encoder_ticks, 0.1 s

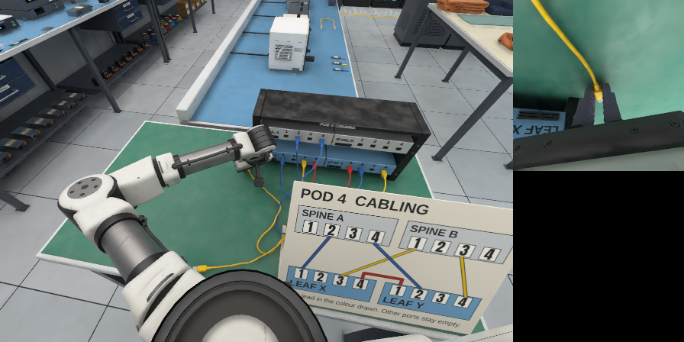R joints -47 84 97 119 -56 -87 -89, 741 -72 20, 41 11 -90, -25 97 0, 13. Torso joints 688. Base. Head -10 50. Camera 246 -14 595, 63 -11 -77, -18 -98 0
1513,2998,3148,3406,1415,1063,1040,13,688,0,0,2048,1933,2617

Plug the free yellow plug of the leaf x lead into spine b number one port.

1498,3033,3089,3453,1360,1023,1036,0,690,0,0,2048,1932,2617
